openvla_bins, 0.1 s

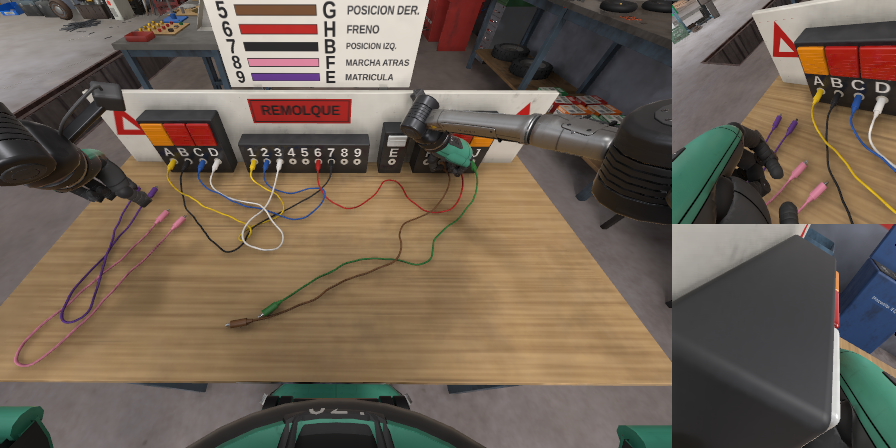R 292 -142 642, 12 46 88, 99 -6 -10, 1, tips 18 34 106, 20 56 108, 6 45 63, -10 43 55, -22 42 50. L -355 -52 437, 16 44 88, 77 50 -39, 13, tips 17 -27 107, 17 -66 108, 6 -44 74, -10 -40 66, -21 -39 60. Base. Head 0 46. Camera 452, 0 -61 -79

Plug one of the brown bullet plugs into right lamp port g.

128 128 128 128 128 128 0 129 130 126 128 126 126 128 128 128 128 128 128 128 128 128 128 128 128 128 128 128 35 128 128 128 128 128 128 128 128 128 128 128 128 128 128 128 128 128 128 128 128
